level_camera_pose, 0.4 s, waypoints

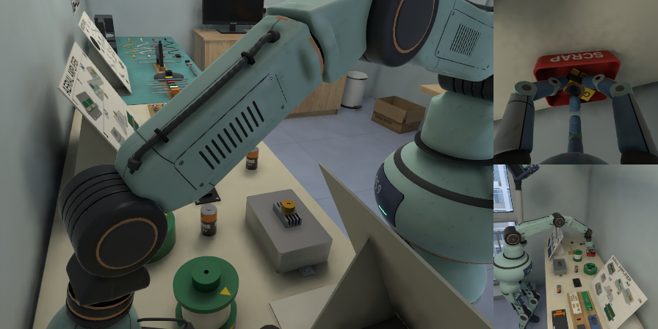R -158 433 180, -22 97 -15, -38 -22 -90, 28, tips 0 -22 146, 18 9 146, -21 11 146. Base. Camera 1287, 3 51 86, 100 -6 0
R460608295478597485462478410028t500500500i500500500m500500500 B500500500

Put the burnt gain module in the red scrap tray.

R461598296479597486462479410096t500462501i534520501m469519501
